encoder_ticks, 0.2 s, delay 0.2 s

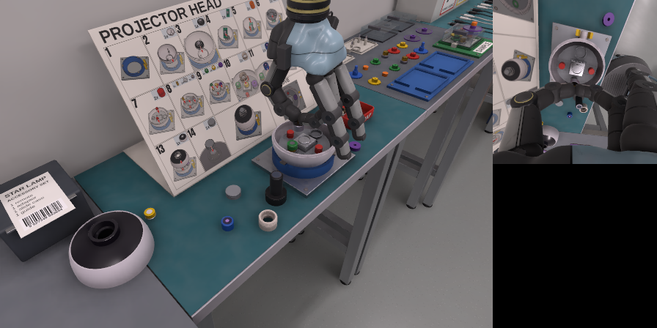R joints 80 50 61 110 -54 56 -172, 557 -363 107, 0 0 -100, -100 -1 0, 0, tips 0 -11 158, 30 98 176, 0 8 160, -30 99 175. Torso joints 478. Camera 313 72 439, 49 -57 -66, -78 -62 -4
2964,2615,2748,3304,1429,2681,85,0,0,-11,158,30,98,176,0,8,160,-30,99,175,478

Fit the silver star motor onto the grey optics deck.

3041,2738,2875,3272,1308,2810,81,0,0,-1,152,30,98,176,0,-8,150,-30,99,175,478
